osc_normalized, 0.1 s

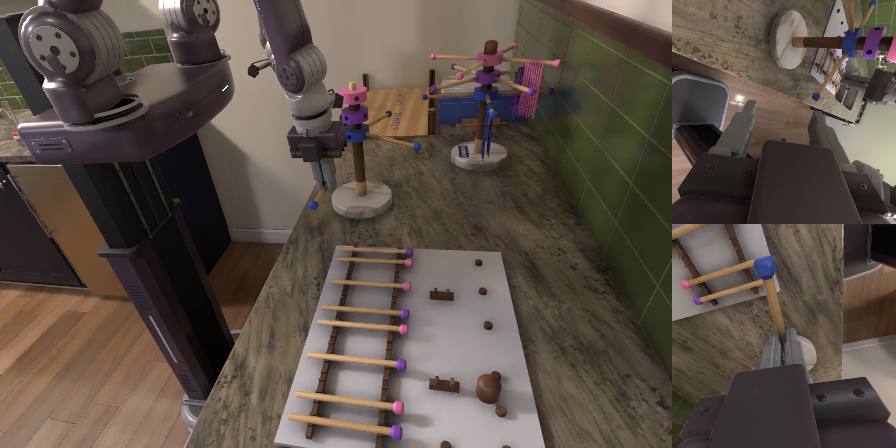R 390 -98 153, 5 11 -99, -99 15 -3, 8. L 258 266 203, 37 -67 -64, 12 -65 75, 66. Base. Camera 537 -739 508, -18 80 -57, 98 14 -11

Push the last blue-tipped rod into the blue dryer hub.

[-0.017, 0.113, 0.061, 0.040, 0.022, -0.144, 1.00, 0.000, 0.000, 0.000, 0.000, 0.000, 0.000, -0.40, 0.000, 0.000, 0.000]
